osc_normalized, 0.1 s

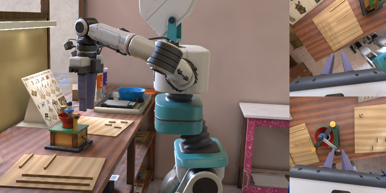R 428 -86 202, 5 2 -100, -45 -89 -4, 26. L 371 370 273, 0 0 -100, -45 -89 0, 30. Base. Camera 170 1712 573, 1 -98 -19, -100 -1 3

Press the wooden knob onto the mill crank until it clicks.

[0.023, -0.029, -0.001, 0.004, 0.012, 0.110, 0.79, 0.000, 0.000, 0.000, 0.000, 0.000, 0.000, 0.54, 0.000, 0.000, 0.000]
